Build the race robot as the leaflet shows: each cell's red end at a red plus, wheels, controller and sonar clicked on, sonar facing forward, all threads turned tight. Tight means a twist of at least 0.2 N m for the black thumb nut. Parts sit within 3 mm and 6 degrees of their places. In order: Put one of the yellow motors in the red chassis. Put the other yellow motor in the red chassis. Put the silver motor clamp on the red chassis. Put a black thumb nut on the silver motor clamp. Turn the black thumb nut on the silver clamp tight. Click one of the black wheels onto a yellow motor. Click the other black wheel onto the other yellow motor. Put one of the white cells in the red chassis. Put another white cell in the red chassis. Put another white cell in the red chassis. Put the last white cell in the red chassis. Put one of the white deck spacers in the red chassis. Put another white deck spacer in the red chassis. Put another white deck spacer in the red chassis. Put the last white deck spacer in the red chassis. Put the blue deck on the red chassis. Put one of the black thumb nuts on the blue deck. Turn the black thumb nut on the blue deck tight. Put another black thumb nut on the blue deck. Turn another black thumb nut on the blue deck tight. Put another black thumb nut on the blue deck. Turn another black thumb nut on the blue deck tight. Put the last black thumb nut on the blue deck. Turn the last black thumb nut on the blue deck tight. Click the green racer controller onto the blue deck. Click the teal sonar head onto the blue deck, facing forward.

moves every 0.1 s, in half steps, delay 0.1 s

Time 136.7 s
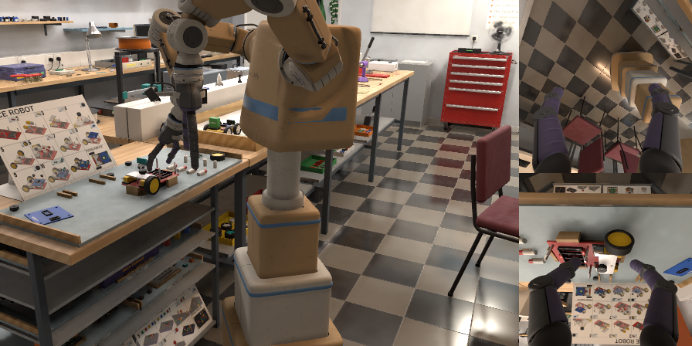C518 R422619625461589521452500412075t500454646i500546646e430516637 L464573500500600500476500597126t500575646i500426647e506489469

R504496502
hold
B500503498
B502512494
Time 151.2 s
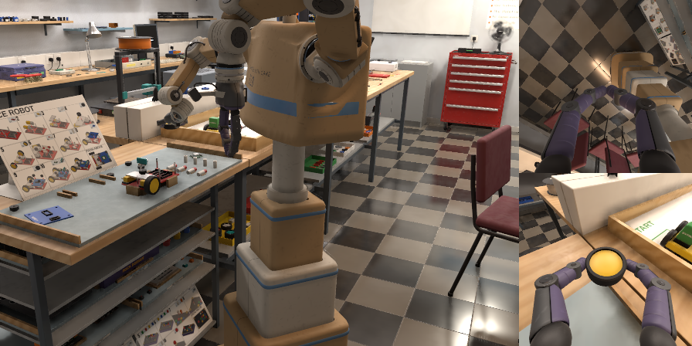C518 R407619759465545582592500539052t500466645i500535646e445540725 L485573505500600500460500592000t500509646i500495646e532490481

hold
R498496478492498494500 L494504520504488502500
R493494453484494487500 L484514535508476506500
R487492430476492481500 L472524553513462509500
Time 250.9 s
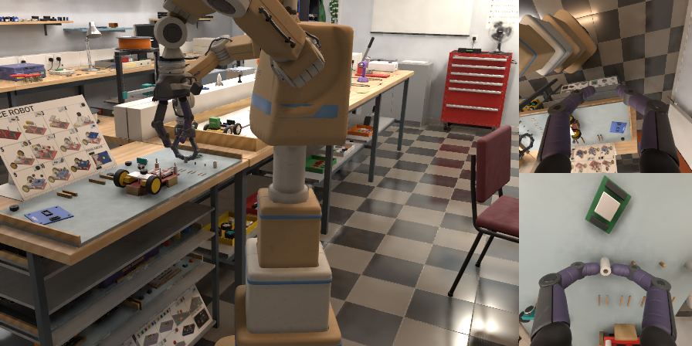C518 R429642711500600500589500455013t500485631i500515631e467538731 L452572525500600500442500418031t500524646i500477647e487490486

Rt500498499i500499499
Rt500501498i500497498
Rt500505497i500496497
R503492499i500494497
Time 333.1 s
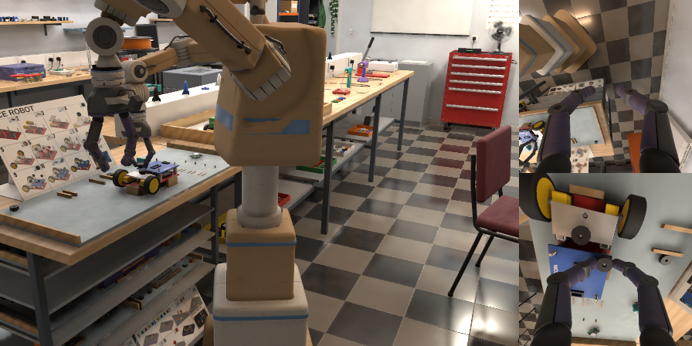C518 R400626648500600500406500533022t500479647i500517647e438535679 L430572480500600500443500418031t500524646i500477647e466490441

Ri500504500
Rt500499500i500503500
hold
R503496499
R503492499i500501500
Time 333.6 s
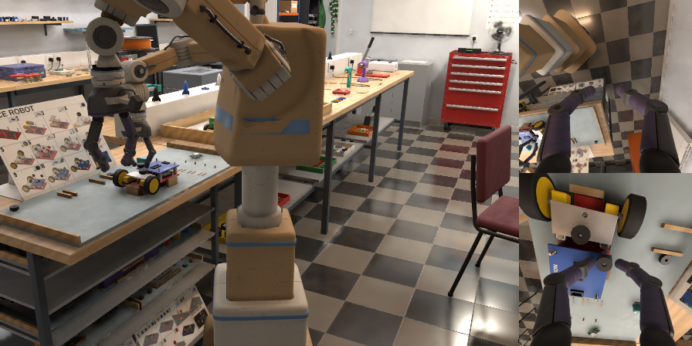C518 R400626648500600500406500533030t500476647i500522647e438535679 L430572480500600500443500418031t500524646i500477647e466490441

R502492501500476500500
R502494501500434500500e494488495
R503496499500400500500
R504496497500390500500
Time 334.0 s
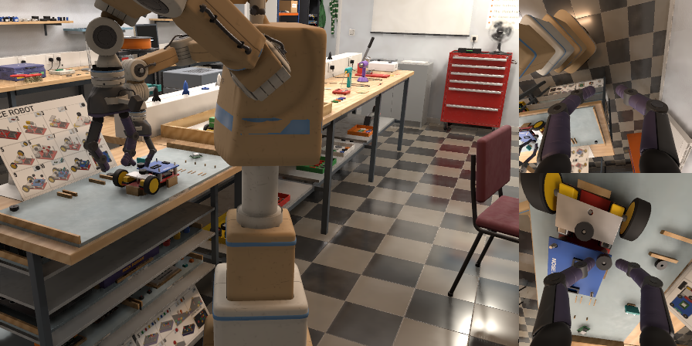C518 R400625648500600500401500514031t500476647i500523647e438534679 L430572480500600500443500418031t500524646i500477647e466490441

R504498500500390500500
R503498499500388500500e494488495
R500496500500386500500
R503496499500386500500
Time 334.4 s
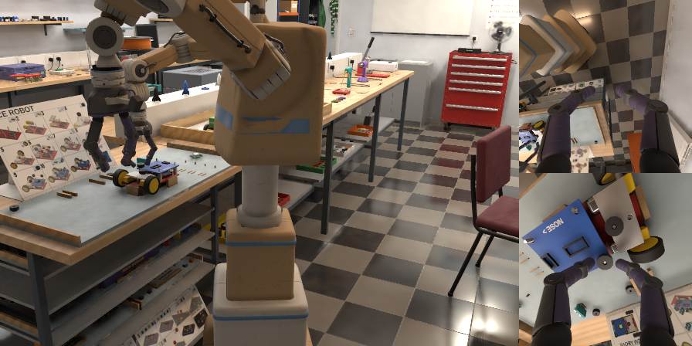C518 R400625648500600500420500440031t500476647i500523647e437532679 L430572480500600500443500418031t500524646i500477647e466490441

R503496499500388500500
R503498499500386500500e491484491
R502498501502388501500
R502496501502388501500
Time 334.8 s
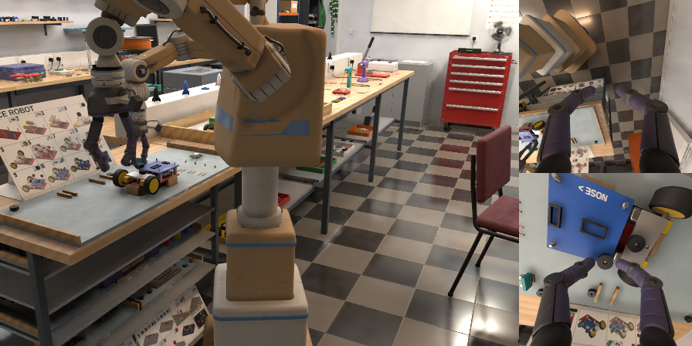C518 R400625648500600500487500401031t500476647i500523647e436529678 L430572480500600500443500418031t500524646i500477647e466490441

R503496499500388500500
R503496499500388500500
R503498499500386500500e493484492
R503498499500388500500
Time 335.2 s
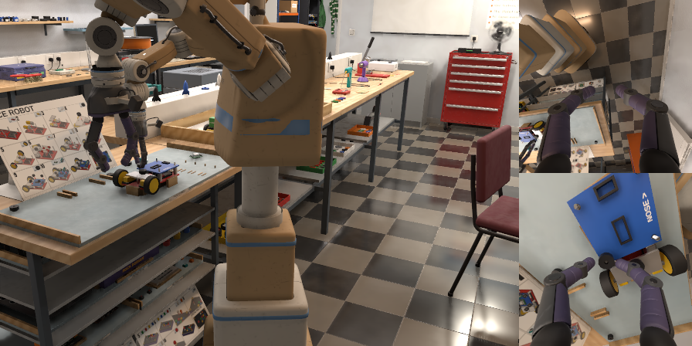C518 R400625648500600500562500421031t500476647i500523647e436527678 L430572480500600500443500418031t500524646i500477647e466490441

R503496499500390500500
R503496499502388501500e496496495
R503498499502386501500
R503498499500386500500e498506499
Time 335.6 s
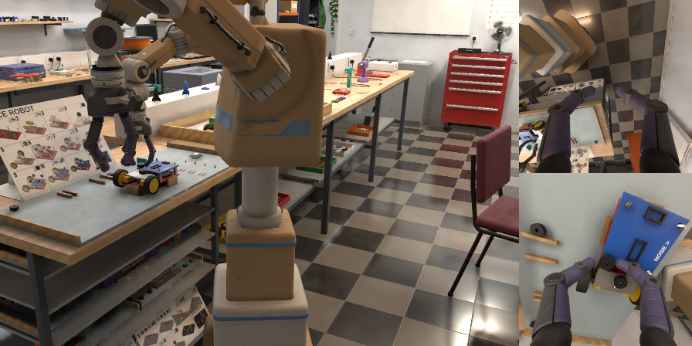C518 R400625648500600500599500488031t500476647i500523647e435524676 L430572480500600500443500418031t500524646i500477647e466490441

R502498501500388500500
R504498502500388500500e500504500
R503496499500386500500
R503496499500386500500e498502499
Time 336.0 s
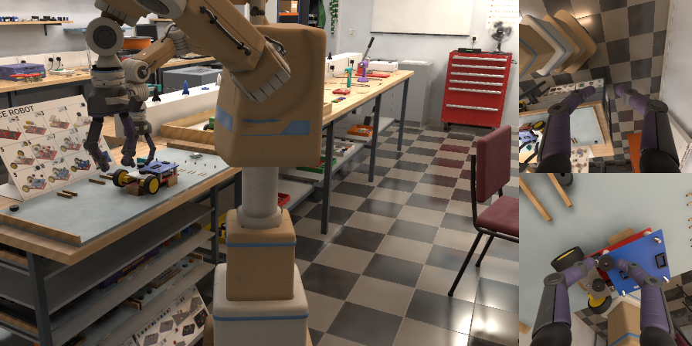C518 R400625648500600500578500563031t500476647i500523647e435524676 L430572480500600500443500418031t500524646i500477647e466490441

R501496498500386500500
R504498502500388500500
R503500499500412500500
R503502499500454500500
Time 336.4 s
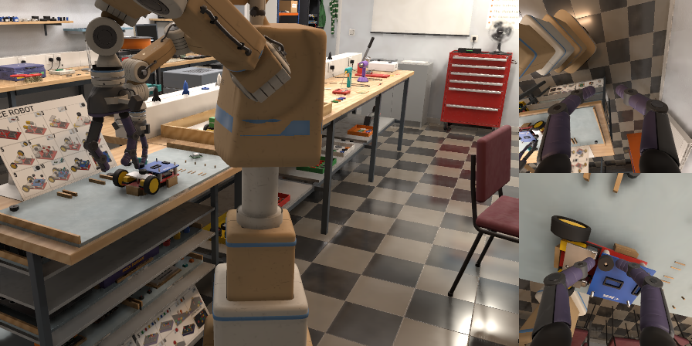C518 R400625648500600500509500600031t500476647i500523647e435524676 L430572480500600500443500418031t500524646i500477647e466490441

R502504501
hold
hold
hold
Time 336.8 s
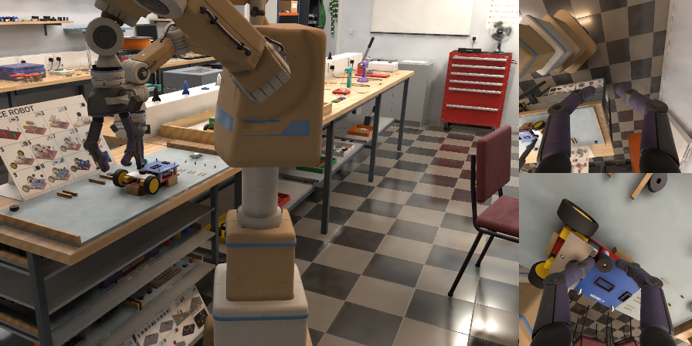C518 R400626648500600500489500599031t500476647i500523647e434524675 L430572480500600500443500418031t500524646i500477647e466490441

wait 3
R503498499
hold
R503498499499502502500
R505496498499508502500
R505496498500510500500
hold
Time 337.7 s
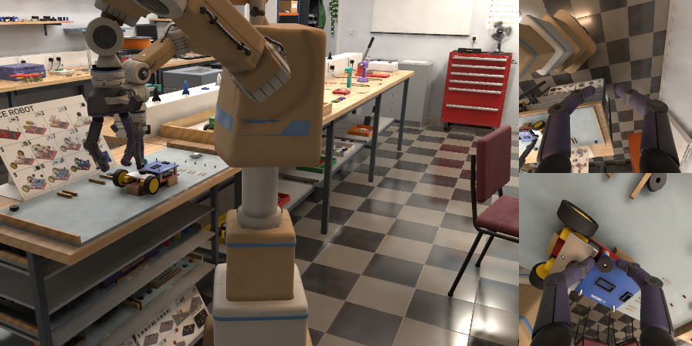C518 R400626648500600500491500600031t500476647i500523647e435524676 L430572480500600500443500418031t500524646i500477647e466490441

hold
Rt500506500i500495500
hold
Rt500506500i500495500
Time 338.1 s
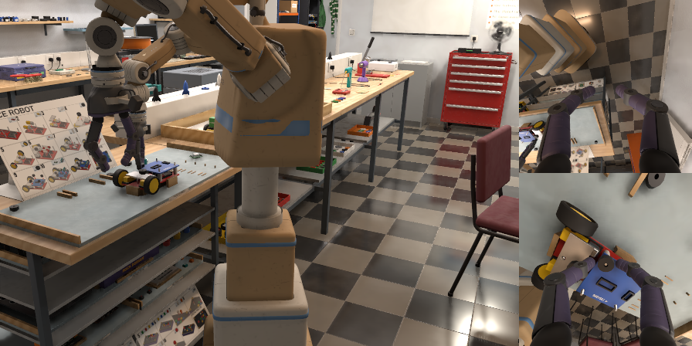C518 R400626648500600500494500600029t500477647i500523647e435524676 L430572480500600500443500418031t500524646i500477647e466490441

Ri500499500
Rt500513495i500482493
Rt500526487i500464480
Rt500535478i500452466
Ri500453468
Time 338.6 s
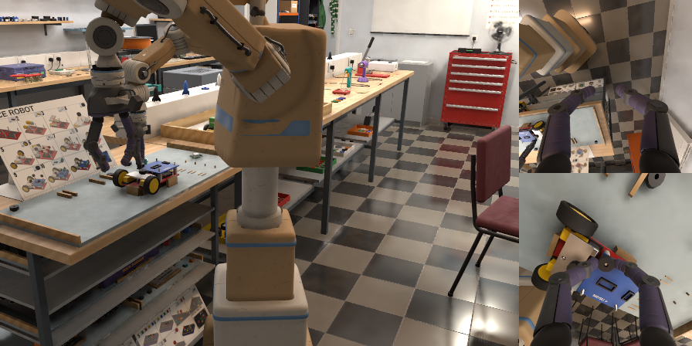C518 R400626648500600500494500600019t500482646i500518646e435524676 L430572480500600500443500418031t500524646i500477647e466490441

R502496501500506500500t500533480
R502496501500542500500
R504496502502586501500
R504496502502612501500
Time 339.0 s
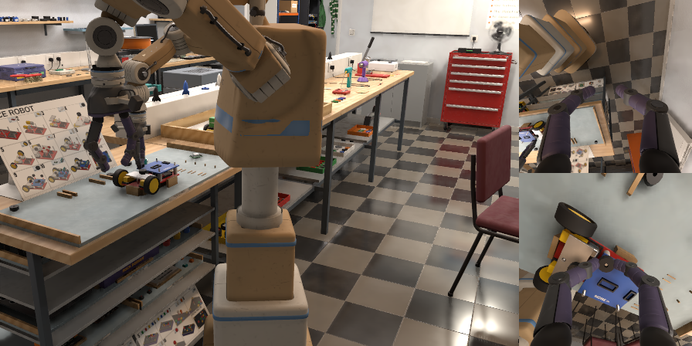C518 R400626648500600500504500600017t500484645i500518646e435525676 L430572480500600500443500418031t500524646i500477647e466490441

R504496502500618500500
R504496502499616502500
R504496500499620502500
R504496500500620500500
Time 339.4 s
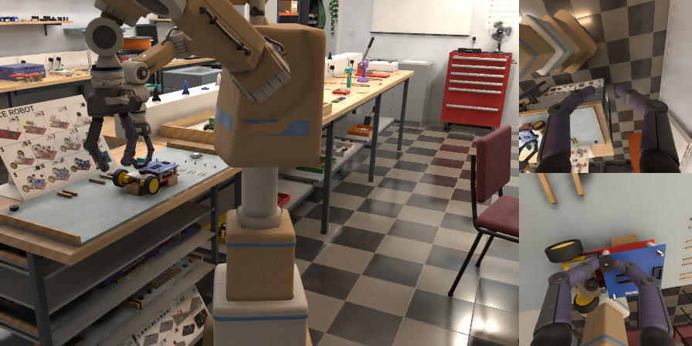C518 R400626648500600500575500566017t500484645i500518646e436528678 L430572480500600500443500418031t500524646i500477647e466490441

R504496500500618500500
R503498499500620500500
R503498499500616500500e499510497
R503496499500618500500
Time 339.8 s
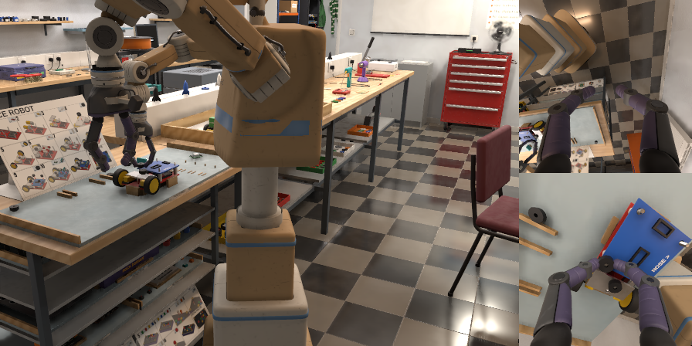C518 R400626648499600500599501488017t500484645i500518646e437532679 L430572480500600500443500418031t500524646i500477647e466490441

R503496499500616500500
R503496499500602500500
R503496499500586500500
R504496497499564502500
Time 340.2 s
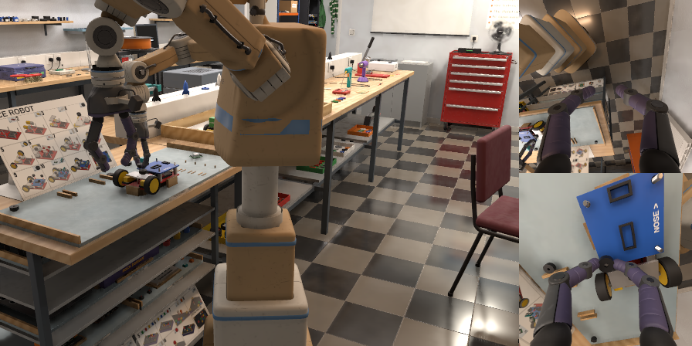C518 R400626648500600500561500421017t500484645i500518646e437534679 L430572480500600500443500418031t500524646i500477647e466490441

R503496499499546502500
R501496498500526500500
hold
R502496496500502500500
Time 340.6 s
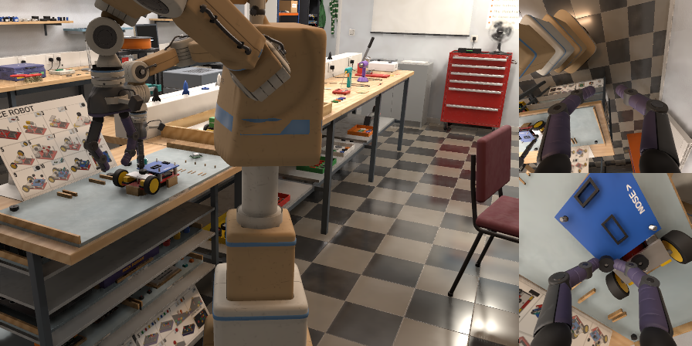C518 R400626648500600500530500405017t500484645i500518646e438535680 L430572480500600500443500418031t500524646i500477647e466490441

hold
hold
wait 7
R501496498500526500500
R501496498500550500500e497498496
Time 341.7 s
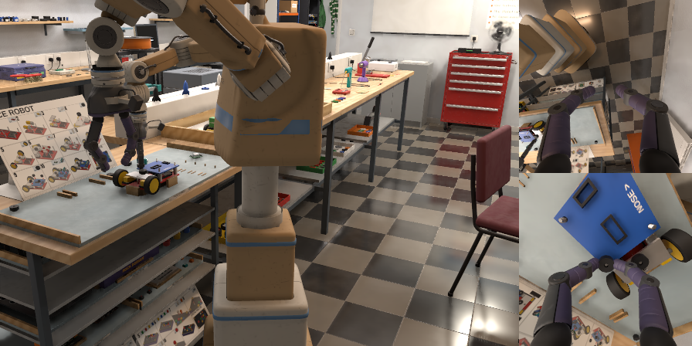C518 R400626648500600500529500404017t500484645i500518646e438535679 L430572480500600500443500418031t500524646i500477647e466490441

R502496496500560500500
R502496496502556501500e497496496
R501496498500552500500
R501496498499546502500e498494499
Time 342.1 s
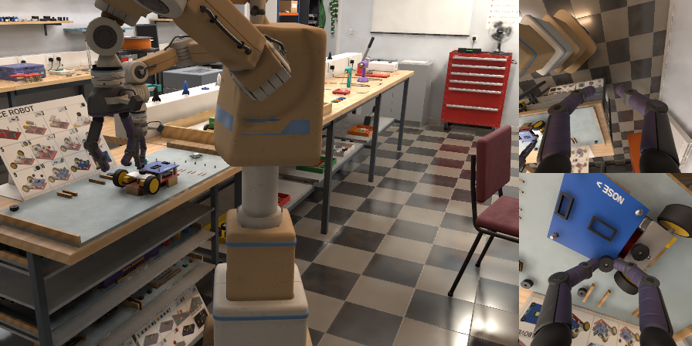C518 R400626648500600500493500400017t500484645i500518646e438535679 L430572480500600500443500418031t500524646i500477647e466490441

R501496498499542502500
R501496498500536500500
R501496498500522500500
hold
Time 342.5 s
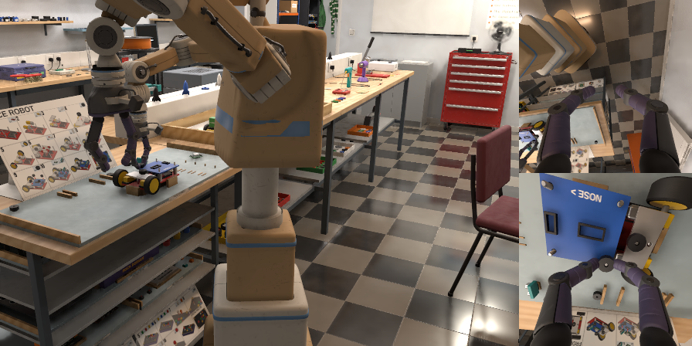C518 R401626648500600500465500406018t500484645i500518646e438535679 L430572480500600500443500418031t500524646i500477647e466490441

hold
R501496498500516500500
R501496498500532500500
R501496498500540500500
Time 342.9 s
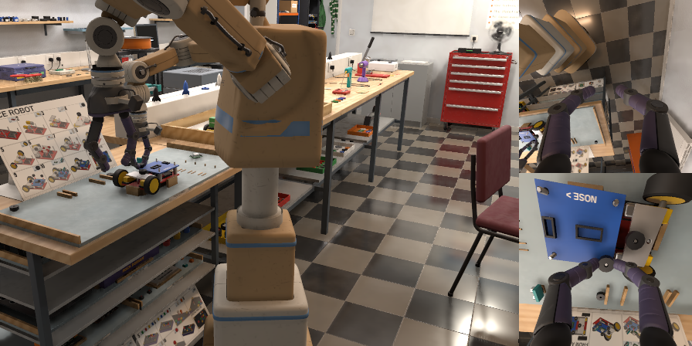C518 R401626648500600500458500409018t500484645i500518646e438535679 L430572480500600500443500418031t500524646i500477647e466490441

R501496498499540502500
R501496498499542502500e496498495
R501496498500538500500e493488492
R501496498500526500500
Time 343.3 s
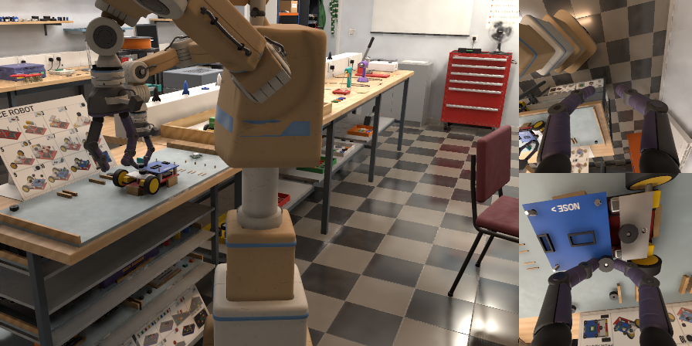C518 R401626648500600500435500424018t500484645i500518646e438536679 L430572480500600500443500418031t500524646i500477647e466490441

hold
hold
hold
Rt500519489i500467476
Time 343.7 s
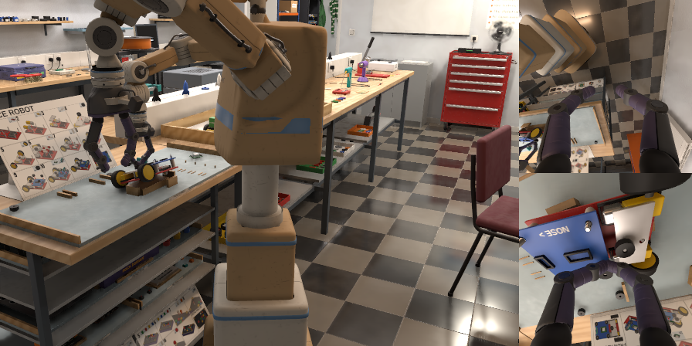C518 R401626647500600500427500432000t500498639i500504641e437534679 L430572480500600500443500418031t500524646i500477647e466489441

hold
Rt500491507i500504505
Rt500492507
Rt500495505i500502504
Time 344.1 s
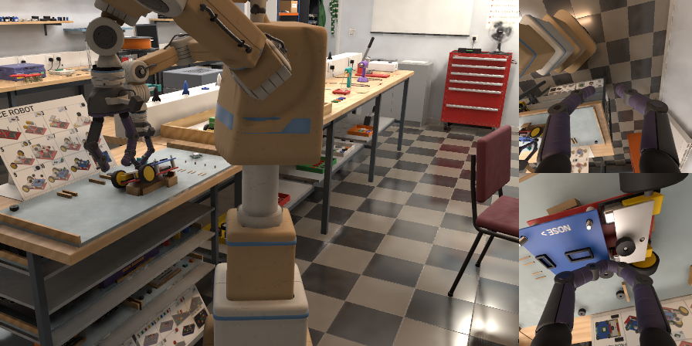C518 R401626647500600500427500432000t500496641i500505643e437534679 L430572480500600500443500418031t500524646i500477647e466489441

Rt500499503i500498502
Rt500501502i500497501
R501504507502504501500t500502501i500497500
R501504507502518501500t500510495i500483491
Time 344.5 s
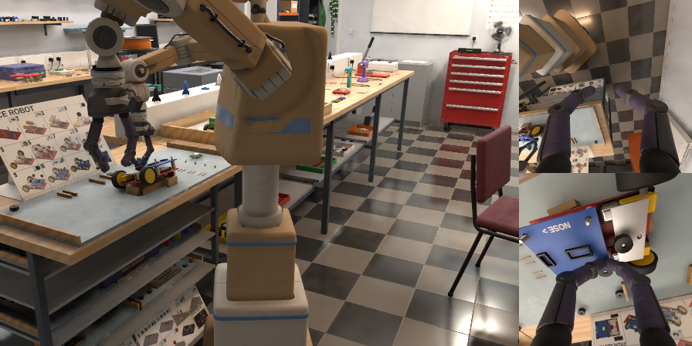C518 R401625647500600500427500432000t500493645i500507647e437534679 L430572480500600500443500418031t500524646i500477647e466489441

R501506507500532500500t500522487i500465477
R500506509500538500500t500531477i500453460
R502502510502540501500t500528480i500457463
R502502510502540501500
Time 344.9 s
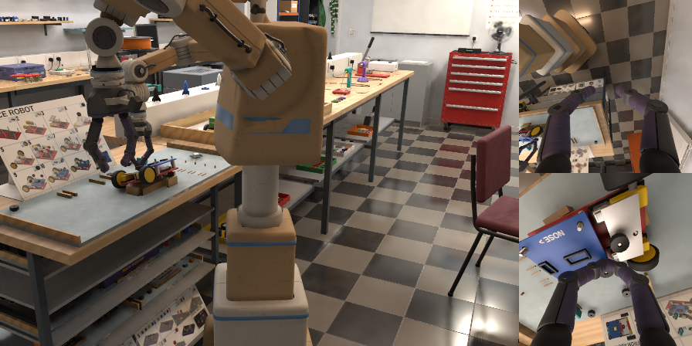C518 R400626647500600500416500446000t500497644i500504645e437535679 L430572480500600500443500418031t500524646i500477647e466489441

R502504510502536501500
R502504510500522500500
hold
hold
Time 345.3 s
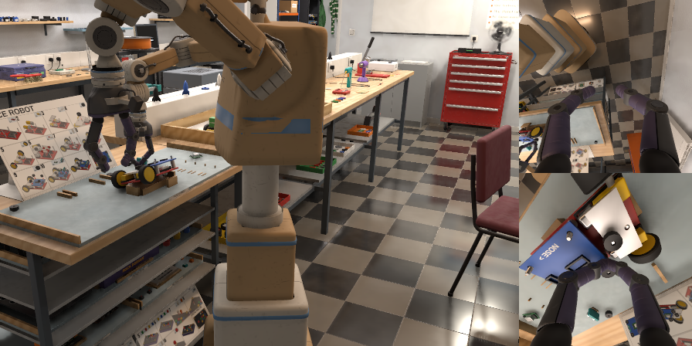C518 R400625647500600499406499467000t500498643i500505646e438536679 L430572480500600500443500418031t500524646i500477647e466489441

hold
R502494510i500455461e495490497
R502484510e497482501
R502476510e497480501
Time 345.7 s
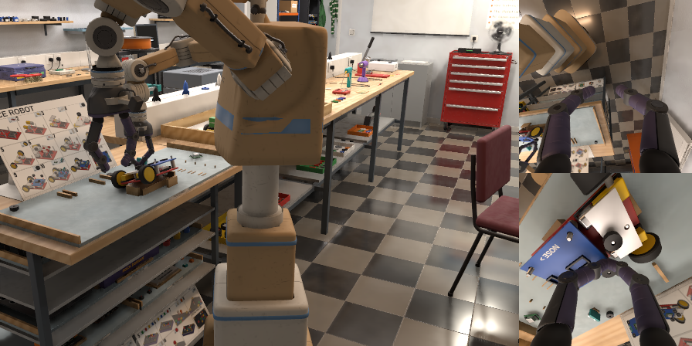C518 R401625647500600499405500467000t500498643i500506647e438535679 L430572480500600500443500418031t500524646i500477647e466490441

R503474508e500478500
R503480506
hold
hold
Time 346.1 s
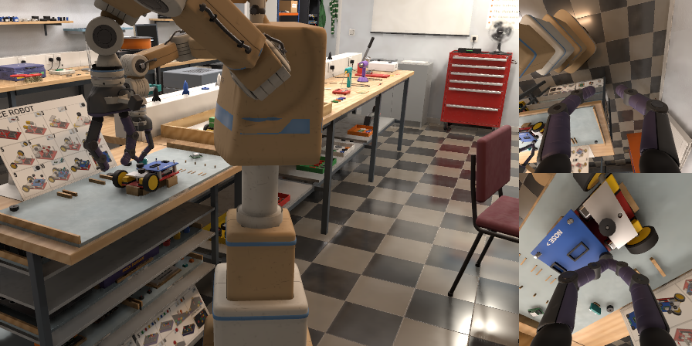C518 R400621648500600500405499468000t500498643i500506647e438531680 L430572480500600500443500418031t500524646i500477647e466489441

hold
R503496499502474501500t500526481i500455461e492486494
R503494499502446501500t500515489i500467475
R503492499500420500500t500493498i500496493
